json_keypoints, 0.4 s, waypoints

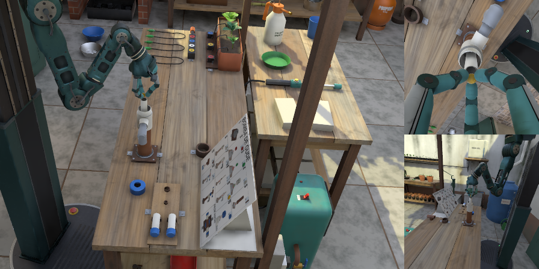R 317 183 309, 0 0 -100, -96 -26 0, 11, tips 0 -14 152, 12 7 151, -12 7 152. Base. Camera 815 -1048 1253, -16 74 -65, 96 27 7
{"arm": {"points": [317.2, 183.1, 428.9, 331.9, 187.2, 308.9, 301.7, 178.9, 309.0], "thumb": [0.0, -14.1, 151.9], "index": [12.0, 6.9, 151.5], "middle": [-12.1, 7.0, 152.1]}, "base": [0.0, 0.0, 0.000]}

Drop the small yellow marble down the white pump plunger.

{"arm": {"points": [318.6, 183.8, 418.3, 332.1, 187.3, 298.3, 304.2, 179.9, 298.4], "thumb": [0.0, -14.2, 151.4], "index": [12.0, 6.5, 151.0], "middle": [-11.6, 6.5, 151.6]}}
